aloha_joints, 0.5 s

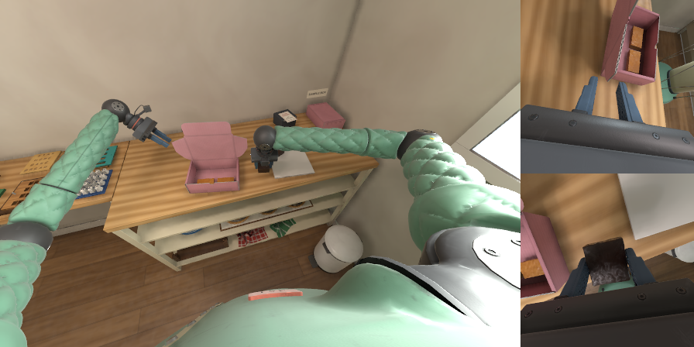R joints 63 49 -80 121 55 -87 82, 673 -180 116, 24 -5 -97, -19 -98 0, 55. L joints 52 37 -41 80 97 -95 -67, 865 234 192, -19 -64 -74, -98 18 9, 30. Torso joints 806. Base. Head -15 49. Camera 140 -21 712, 63 -17 -76, -26 -97 0
[0.901, 0.646, -0.720, 1.394, 1.690, -1.650, -1.161, 0.27, 1.107, 0.859, -1.405, 2.114, 0.963, -1.526, 1.431, 0.50, 0.806, 0.000, 0.000, 0.000, -0.260, 0.855]

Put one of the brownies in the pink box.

[0.900, 0.647, -0.720, 1.395, 1.690, -1.650, -1.160, 0.27, 1.134, 0.583, -1.416, 1.946, 0.947, -1.592, 1.501, 0.50, 0.806, 0.000, 0.000, 0.000, -0.258, 0.855]
